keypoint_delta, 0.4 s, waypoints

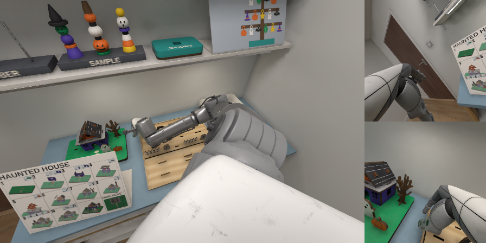R -288 658 518, -36 93 2, -31 -14 94, 8, tips 16 34 134, 17 68 136, 7 47 79, -11 43 71. L -583 528 -134, -39 89 25, 75 46 -47, 104, tips 9 10 133, 25 -112 135, 6 -113 135, -11 -113 131. Base. Head -58 47. Camera 1570, 0 73 68, 100 0 0

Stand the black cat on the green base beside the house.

R610475504605512514602516523t500499499i500500500m500500501r500501500 L500500500500499500500499500
